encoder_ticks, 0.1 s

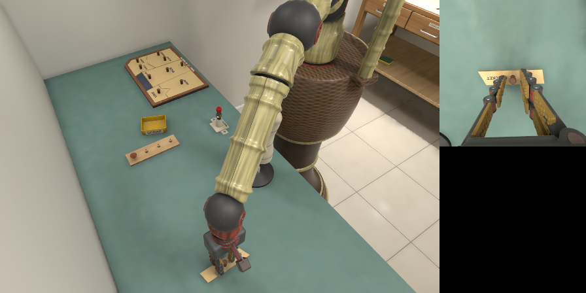R joints -36 61 19 50 0 50 120, 653 462 34, 0 0 -100, 99 10 0, 30. Torso joints 332. Base. Camera 790 725 852, -29 -59 -75, -89 45 -1
1633,2738,2269,2612,2050,2616,3419,30,332,0,0,2048

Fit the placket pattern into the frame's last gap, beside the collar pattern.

1632,2739,2271,2613,2050,2612,3419,7,332,0,0,2048
